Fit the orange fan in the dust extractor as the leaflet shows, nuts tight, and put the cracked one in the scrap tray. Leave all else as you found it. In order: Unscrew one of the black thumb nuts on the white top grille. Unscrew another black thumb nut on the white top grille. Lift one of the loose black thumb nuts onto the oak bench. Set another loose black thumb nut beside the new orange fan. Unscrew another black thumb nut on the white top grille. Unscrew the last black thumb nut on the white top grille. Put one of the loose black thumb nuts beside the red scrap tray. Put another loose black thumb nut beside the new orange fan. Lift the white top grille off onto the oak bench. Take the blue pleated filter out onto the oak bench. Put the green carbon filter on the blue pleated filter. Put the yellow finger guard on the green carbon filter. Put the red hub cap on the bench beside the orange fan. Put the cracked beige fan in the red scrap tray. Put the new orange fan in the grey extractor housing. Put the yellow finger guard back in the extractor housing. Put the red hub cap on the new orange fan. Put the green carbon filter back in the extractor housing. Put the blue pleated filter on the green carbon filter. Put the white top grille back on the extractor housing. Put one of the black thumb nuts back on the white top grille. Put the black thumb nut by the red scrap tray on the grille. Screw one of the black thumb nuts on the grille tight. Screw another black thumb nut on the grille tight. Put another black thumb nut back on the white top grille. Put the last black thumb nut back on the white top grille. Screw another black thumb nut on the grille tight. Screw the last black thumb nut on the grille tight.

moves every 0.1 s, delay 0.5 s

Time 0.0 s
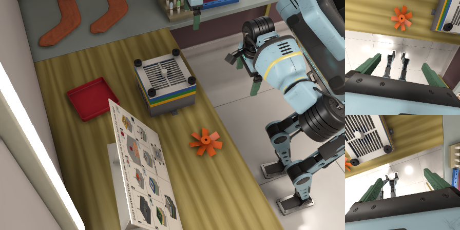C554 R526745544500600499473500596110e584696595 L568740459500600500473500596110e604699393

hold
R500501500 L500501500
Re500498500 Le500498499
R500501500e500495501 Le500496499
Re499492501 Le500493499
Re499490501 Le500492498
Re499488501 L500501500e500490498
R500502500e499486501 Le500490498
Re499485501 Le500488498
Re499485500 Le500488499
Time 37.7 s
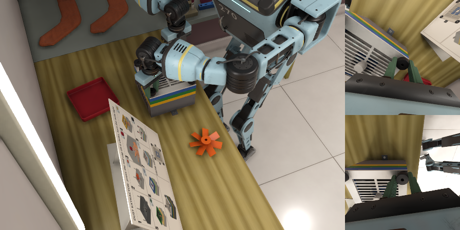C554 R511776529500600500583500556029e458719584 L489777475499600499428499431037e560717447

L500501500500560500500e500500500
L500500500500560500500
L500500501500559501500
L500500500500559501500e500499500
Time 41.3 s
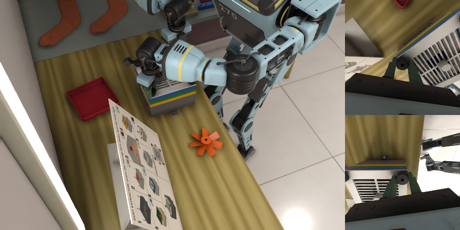C554 R511776529500600500583500556029e458719584 L489777475500600500530500595030e560718447

L500500500500442500500e500499500
L500500500500442500500
L500500500501442500500
L500501501501442500500e499499500
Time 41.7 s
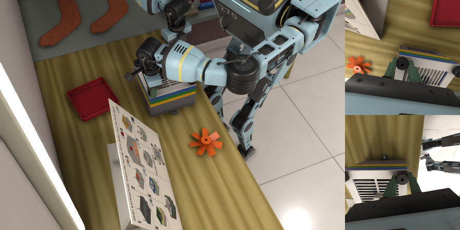C554 R511776529500600500583500556029e458719584 L489777475500600500448500585030e560717447

L500500500500442500500
L500499501500442499500
L500497500500445499500e500498500
L500497500500463500500
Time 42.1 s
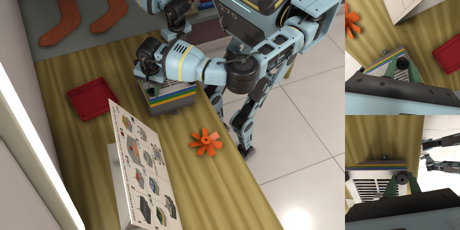C554 R511776529500600500583500556029e458719584 L489777475500600500401500516030e560718447

hold
L499499500500497500500
hold
hold
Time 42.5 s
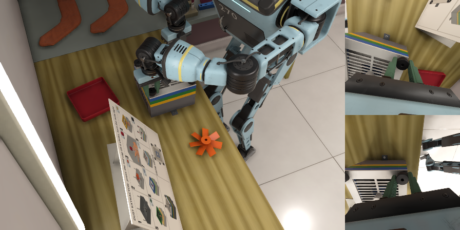C554 R511776529500600500583500556029e458719584 L489777475500600500422500437030e560717447

R500493501500506500500 L500495500500509500500
R499486501500513500500 L501489500500519500500
R496480501500521500500e499486505 L502482499500531501500
R491480503500527500500e499485510 L504481497500541500500
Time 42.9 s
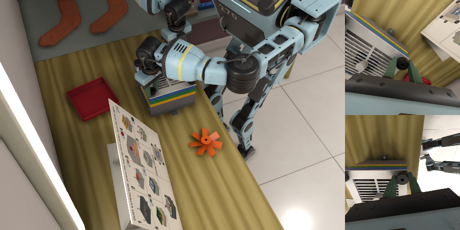C554 R511776529500600500583500556029e457719584 L489776475500600500431500427030e560717447

R481488506500531500500e497491521 L509489493500547500500
R470501510500533500500 L515501489500549500500
R461509513500537500500 L519510485500550500500e518505483
R456512515500540500500 L522514484500550500500e521505482
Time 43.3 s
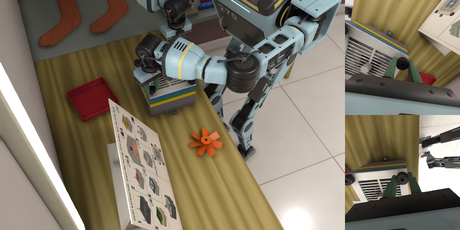C554 R511772529500600500589500545029e457717584 L489773475500600500419500442030e560716447

R453514516500541500500 L523518484500550500500e522508482
R453515517501542500500 L522520484500550500500e521510484
R452515517501542501500 L520520485500550500500e520509486
R453514516500542501500 L518520487500550500500e518509489
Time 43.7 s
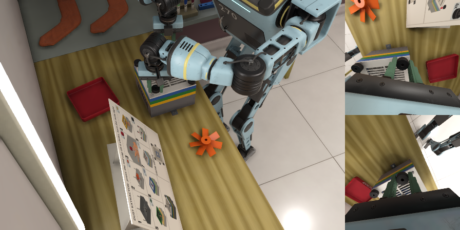C554 R499769533500600500600500492029e456715598 L495771471500600500401500517030e566714441

R453515516500542501500 L516523489499550500500e515511491
R453514516500542501500 L513524490499550501500e513510493
R452515517500542500500 L511527492500550500500e510511495
R452513516500542501500 L508526493500550500500e508511497
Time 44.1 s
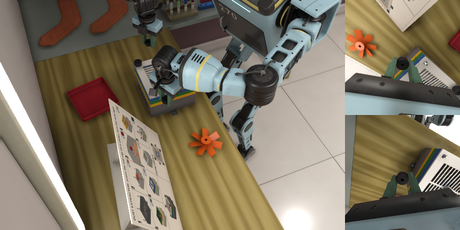C554 R481775540501600500581500441029e457717611 L503778465500600500431500573030e573717436

R453515516500542501500 L507529495500550500500e505512498
R454515516500542501500 L505530496500549501500e503512500
R458519515500543501500 L503530498500548501500e501512501
R462522513500543501500 L501527499499545501500e499511503
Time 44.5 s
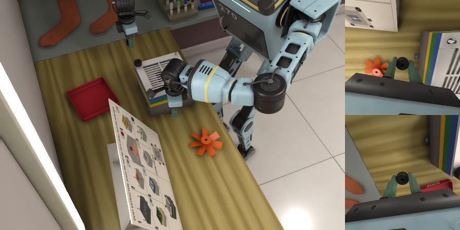C554 R458782548501600500523500403029e460719624 L511789460500600500508500600030e581723431

R472527510500539500500 L501523500499535500500e498510503
R481527506500535501500 L500514500500523500500e498506502
R491530504500531501500 L500509500500511500500
R495529502500528501500 L500504500500504501518
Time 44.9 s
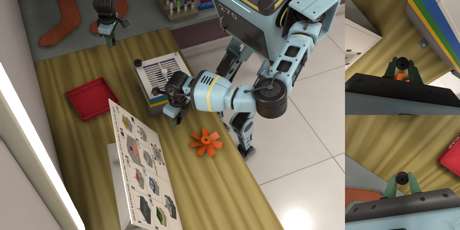C554 R441787554500600500468500405029e461721627 L513800458500600500566500575030e582727431

R497524500500522500500
R499518499500515500500
R500510500
R501504500500502500518
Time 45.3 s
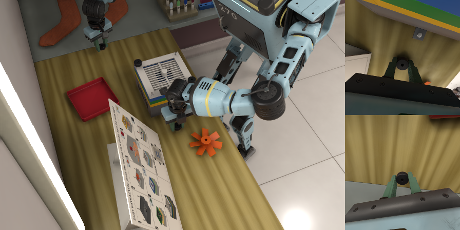C554 R430799558500600500422500437029e461724626 L513809458500600500592500539030e581731432

R501502500
hold
hold
hold
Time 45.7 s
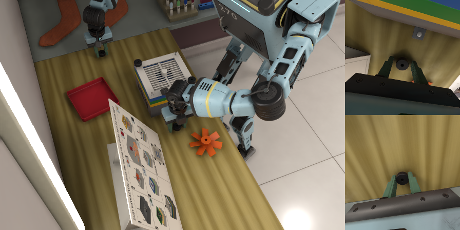C554 R429808558500600500407500462029e461729624 L513810458500600500593500538048e581731432

hold
R500493500500505500500 L500493500500506500500
R500485500500511500500 L500484500500514500500
R500473500500520501500 L500471500500524500500
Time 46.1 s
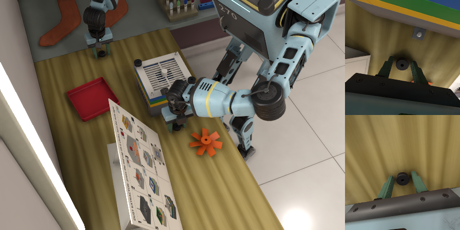C554 R429809558500600500407500463047e461729623 L513810458500600500593500538048e581731432

R501464499500528501500e500485506 L501462501499533500500
R504456496500536500500e500483505 L502454504499541500500
R508454492500542500500e499485501 L504453508500546500500
R513457487500545500500e498487497 L506456513500549500500
R519462481500546500500 L508462518500550500500
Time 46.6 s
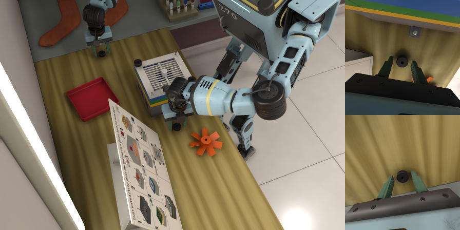C554 R429805558500600500404500473047e461728624 L513805458500600500597500524048e582729431

R524470476500546500500 L509468522500549500500e499482501
R528477472500546500500 L511474526500548500500e496484503
R532484469500544500500 L513481533500548500500e495489503
R535490466499542500500 L516487538500549500500e492493505
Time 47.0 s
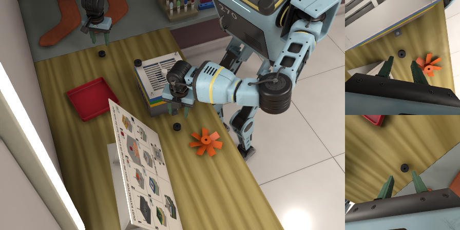C554 R432784555500600500407500536047e461721626 L515784461499600500589500455048e583717429

R536494465499540500500 L517493539500545500500
R536495464500539500500 L515497537500538500500
R537498464500538500500 L512501529500528500500
R536496464500538500500e498497463 L508501519500518500500
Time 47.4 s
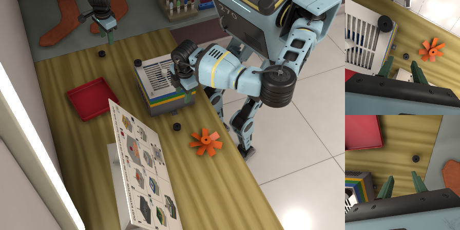C554 R442774545500600500443500582047e459718621 L518773471500600500545500411048e583711430

R533496468499535500500e500496464 L504501509500509500500
R529497472499531500500e501497469
R521499480500523500500 L500500501
R514499486500515500500
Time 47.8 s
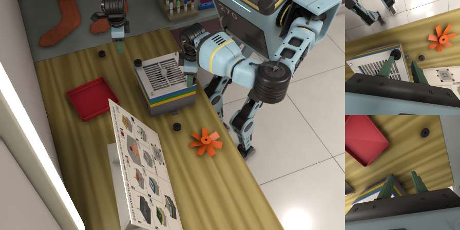C554 R460771528500600500504500600047e456718604 L526770488500600500481500402048e578710433

R507499493499508500500 L500500500
hold
R500500500500500500500
hold
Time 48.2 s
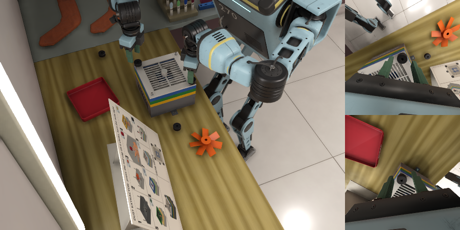C554 R472770516500600500547500588047e457717591 L527770490500600500473500404048e577710433

hold
R499503501500506500500 L500503500500506500500
R499507501500513500500 L500507500500513500500
R500511501500521500500 L499511500500520500500e499504500
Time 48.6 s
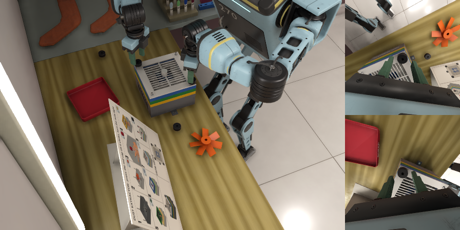C554 R474770514500600500553500585047e457717589 L527770490500600500473500404048e577710433

R500513501500525500500 L499513500500524500500e499505500
R500511501500522500500 L499511500500521500500e499505500
R500507500500516500500 L500508500500515500500
R500505500500508500500 L500505500500508500500
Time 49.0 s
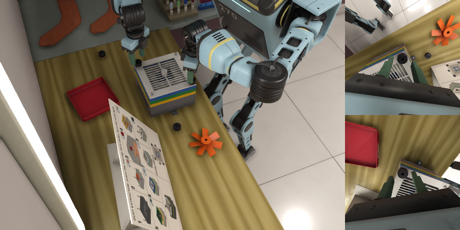C554 R474771514500600500561500580047e457718589 L527772490500600500464500407048e577711433

R500503500499502500460 L500503500500503500460
R500502500500500500460 L500502500500500500460
R500501500500500500460 L500501500500500500460
R500500500500500500469
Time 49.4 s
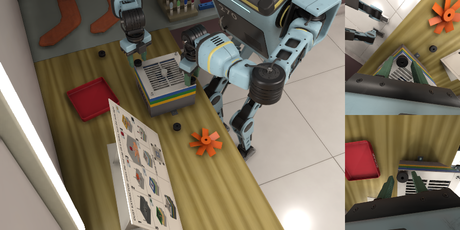C554 R474776515500600500582500557047e457720589 L526776490500600500439500421048e577713433

hold
R500500500500498500500 L500501500500498500500
R500500500500493500500 L500501500500493500500
R500500500500473500500e500497500 L500501500500473500500
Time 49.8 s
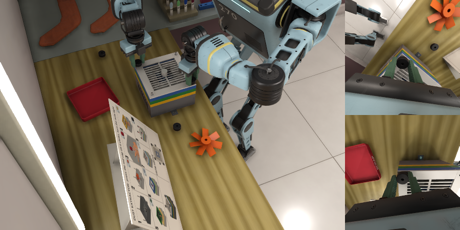C554 R474777515500600500583500555030e457721589 L526777490500600500437500423030e577714433

R500500500500452500500 L500501500500452500500
R500500500500442500500 L500501500500442500500
R500500500500441500500e500498500 L500501499500440500500e501500500
R500500500501441500500 L500501499501440500500
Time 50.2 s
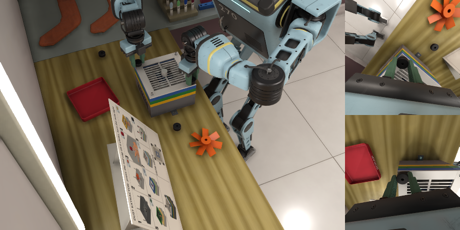C554 R474777515500600500582500557029e457721589 L527777490500600500438500422029e577714433

R500500500501440500500 L500501499501440500500
R500500500501440500500e500498500 L500501499501440499500e500500500
R500500501501441500500 L500501499501440499500
R500500501501441500500 L500501499501440500500
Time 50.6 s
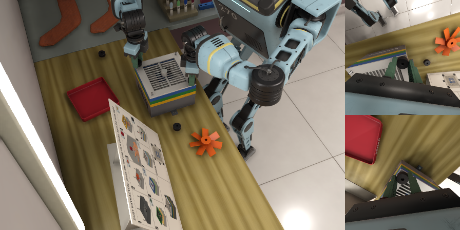C554 R473777514500600500528500596029e457720590 L527777490500600500501500400029e577714433

R500500501501440500500e500498499 L500501499501440500500e501502499
R500500501501440500500 L500501499501440500500
R500500501501441500500 L500501499501440500500
R500501501501441500500e500497499 L500501499501440500500e502501499
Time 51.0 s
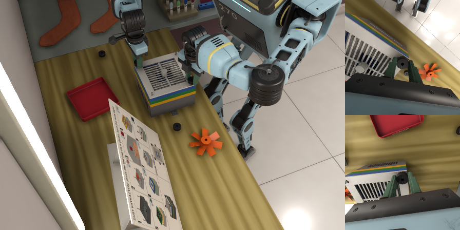C554 R473776514500600499444501583029e457720590 L526777491500600499578500437029e577714433

R500501501501441501500 L500501499501440500500
R499501501501441501500 L500501500501440500500
R499501501501441501500 L500501500501441500500e502501498
R499501501501441501500 L500501500501441500500
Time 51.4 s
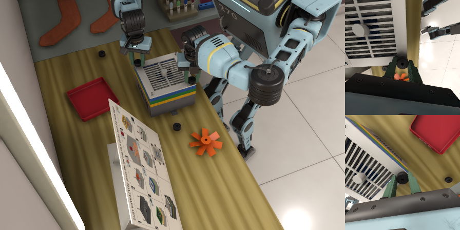C554 R474776514500600499400500510029e457719590 L526777490500600499598500520029e576714433

R499501501501440501500e500497499 L500501500501440500500
R499501501501440501500 L500501500501440500500
R499501501501441501500 L500501500501441501500e502501499
R499501500500441501500 L500501500501441500500
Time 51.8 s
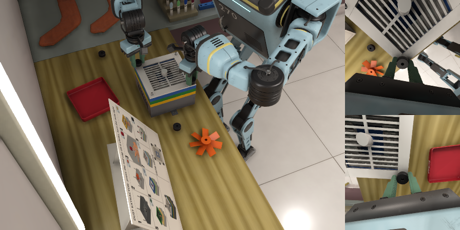C554 R474776514501600499436500423029e457719590 L526777490500600499538501592029e576715433

R499501500500441501500e500497499 L500501500501440500500
R499501500500441501500 L500501500501440501500
R499501500500440501500 L500501500501441501500e502501499
R499501500500440501500 L500501500501441500500
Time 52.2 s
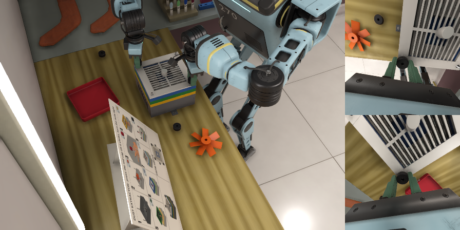C554 R474776514501600500508500400029e457718590 L526777490500600499463501593029e576715433

R499501500500445500500 L500501500501445500500
R499501500500466500500 L500501500501465501500
R499501500500487500500
hold
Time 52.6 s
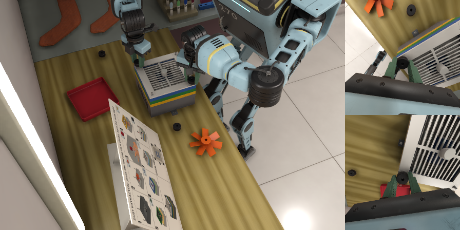C554 R474776515501600500588499452029e457718589 L527777490501600499402501520029e576716433

hold
R500501500500508501510 L500501500500508501511
R500501500500519501500e500497500 L500501500500519501500e501497499
R500501499500537500500 L500501500501537501500
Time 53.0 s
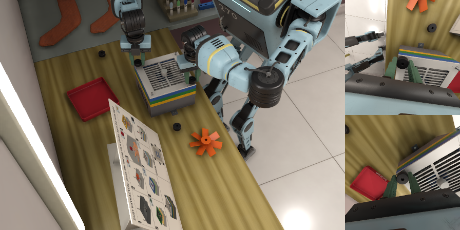C554 R474776515500600500600500502029e457718589 L527777490501600500405500468029e577716433

R500499499499551500500 L500500500501552501500
R500500500499558500500e500500501 L500500500500558501500e500498500
R500500500500559500500 L499500500500559501500
R500500500500559500500 L499500500500559500500
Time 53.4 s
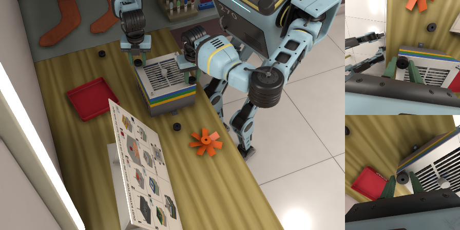C554 R474777515500600500600500495039e457718589 L527777490501600499403501475039e577717433

R500500500500559500500e500500500 L500500500500559500500e499498501
R500500500500560501500 L500500500500560501500
R500500500500560501500 L500500500500560501500
R500501500500559500500e500500500 L500501500499559501500e499498501
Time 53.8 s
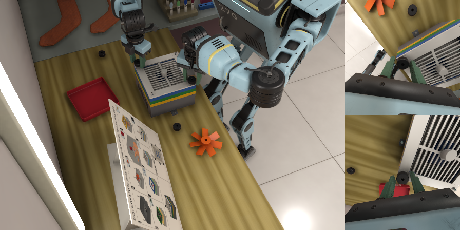C554 R474777515500600500570500429039e457718589 L526777490500600500412500548040e577716433

R499500500500559500500 L500500500499559501500
R500499500500560500500 L500500500500559500500
R501500500500560500500e500501500 L500500500500560500500e500499500
R500500500499559501500 L500500500499560500500
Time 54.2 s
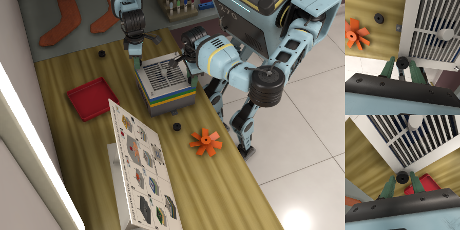C554 R474777514500600500479500402039e457719589 L526777490500600501491499600040e577716433

R500500500499559501500 L500500500499559501500
R500501500500559500500e500500500 L500500500500559501500e500498500
R500500500500560500500 L500500500500560500500
R500499500500559500500 L500500500500559500500
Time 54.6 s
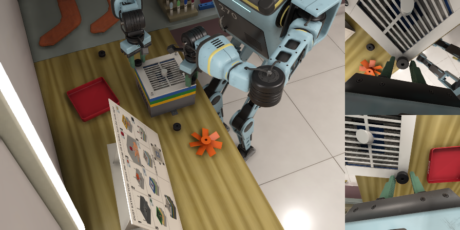C554 R474777515500600500411500454039e457719589 L526777490500600501571500570040e577715433

R500500500500559500500e500501500 L500500500500559501500
R500500500499560500500 L500500500500559501500
R500500500499560500500 L500500500499560501500e499496501
R500500500500560500500 L500500500499560500500
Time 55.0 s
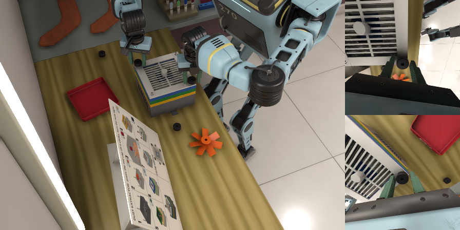C554 R474777514500600500404500528039e457719589 L526777490500600500600500501040e577715433

R500501500500555500500e500499499 L500499500500555500500
R500501500500533500500 L500500500500533500500
R500499500500506500460 L500500499500507501460
R500499500500476500500 L500500500500476500500
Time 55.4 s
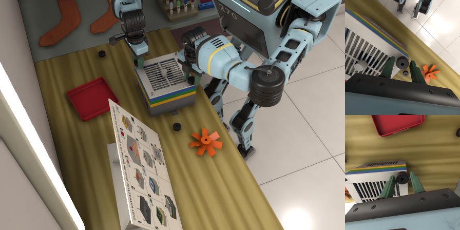C554 R474776515500600500471500596039e457720590 L526778490500600500556500417040e577714433

R500500500500454500500 L500500500501454499500e500499500
R500500500500444500500 L500500500500444499500
R500500500500442500500e500498500 L500500500500441499500
R500500501500442500500 L500500500501441499500
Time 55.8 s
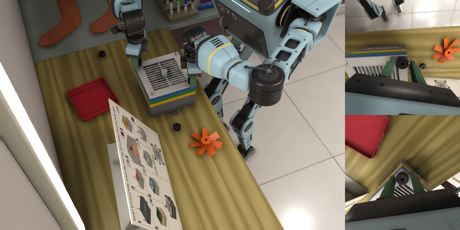C554 R474777515500600500519500598034e457720589 L526777490500600500511500401036e577714433

R500500501501442500500 L500500500501442499500
R500500501501442500500e500498499 L500500500501442499500e500500500
R500501501501441500500 L500500500501442499500
R500501501501442500500 L500501500501442499500
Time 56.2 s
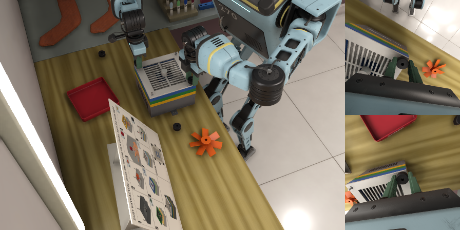C554 R474776514500600500456500590030e457720589 L526777490500600500568500427030e577714433

R500501501501442500500e500498500 L500501500502442499500e501501499
R499501501501442500500 L500501500502442499500
R499501501501442500500 L500501500502442499500
R499501501501442500500e500498499 L500501500502441499500
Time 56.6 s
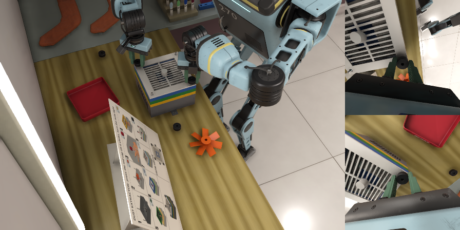C554 R474776514500600499403500526030e457719589 L526777490499600499600501504030e577714433

R499501501501442500500 L500501500502441500500e502501499
R499501501501442500500 L500501500502442500500
R499501501501442501500 L500501500502442500500
R499501501501443501500 L500501500502442501500e503502498
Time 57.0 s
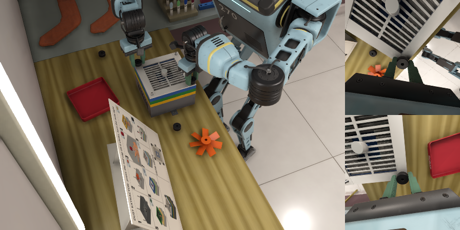C554 R474776514500600499424500436030e457719590 L526777490500600498554502584030e576715433

R499501501501442501500 L500501500502442501500
R499501500501441501500e500497499 L500501500502442501500
R499501500501442501500 L500501500502442501500
R499501500501442501500 L500501500501442502500e504501497
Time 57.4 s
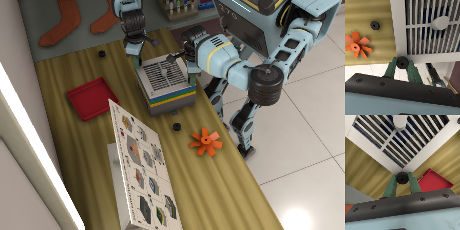C554 R474776514501600499499499400030e457718590 L527777490501600498472502596030e576715434

R499501500501442501500 L500501500501441502500
R499501500500445501500e500498499 L500501500501444502500
R499501500500463501500 L500501499501463502500
R499501500500485501500
